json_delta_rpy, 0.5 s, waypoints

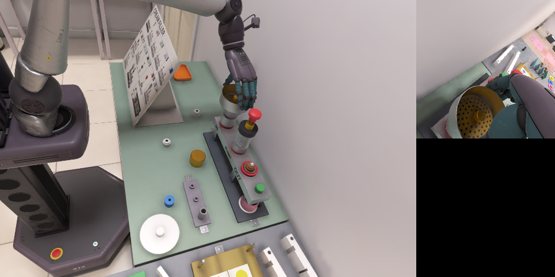R 605 -97 1039, 0 1 -100, 33 -94 -1, 96, tips 15 -6 125, 22 105 124, 4 104 125, -13 101 122, -28 100 104. Base. Camera 258 -582 1476, 34 56 -75, 93 -31 19

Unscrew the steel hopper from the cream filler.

{"arm": {"position": {"x": -1.0, "y": -1.3, "z": -2.1}, "rotation": {"roll": -0.1, "pitch": -0.1, "yaw": 49.4}, "grip": 0.84, "thumb": {"thumb_x": 1.8, "thumb_y": 49.5, "thumb_z": -0.9}, "index": {"index_x": -1.8, "index_y": -31.5, "index_z": 4.6}, "middle": {"middle_x": 0.9, "middle_y": -17.2, "middle_z": 0.8}, "ring": {"ring_x": 0.0, "ring_y": -1.6, "ring_z": 0.0}, "little": {"little_x": 0.0, "little_y": -1.1, "little_z": 0.6}}, "base": {"forward": 0.0, "left": -0.2, "turn_left": 0.0}}
